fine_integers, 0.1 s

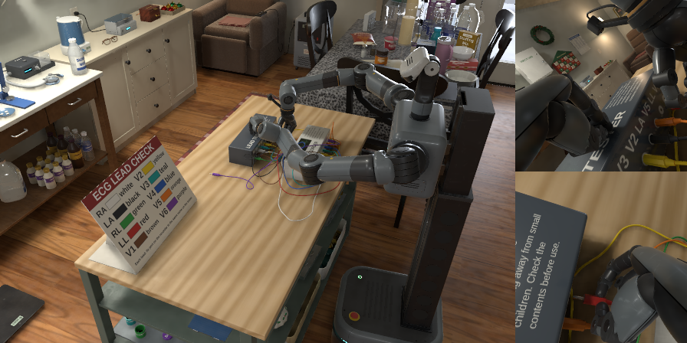R 610 -336 32, 30 42 -86, -37 -78 -50, 0, tips 16 34 107, 25 54 109, 6 45 63, -14 43 56. L 688 -244 97, 30 -44 -85, -47 70 -53, 0, tips 15 -47 120, 24 -51 125, 6 -52 125, -13 -48 121. Base. Camera 183 1485 1129, 23 -79 -57, -96 -28 0
61017,-33587,3195,-25618,6072,-2722,0,1648,3371,10741,2454,5386,10939,560,4520,6300,-1359,4319,5618,68788,-24394,9743,-8390,27500,-7898,0,1471,-4719,11984,2384,-5142,12524,560,-5237,12499,-1264,-4794,12128,0,0,0

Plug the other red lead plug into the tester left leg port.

61525,-33658,2856,-25620,6073,-2706,0,1935,4211,10340,2353,4582,10438,560,4522,6292,-1340,4328,5620,68839,-24434,8819,-8472,27609,-7764,0,1771,-4868,12080,2285,-4444,12274,560,-4739,12348,-1293,-4718,12116,-1,0,2
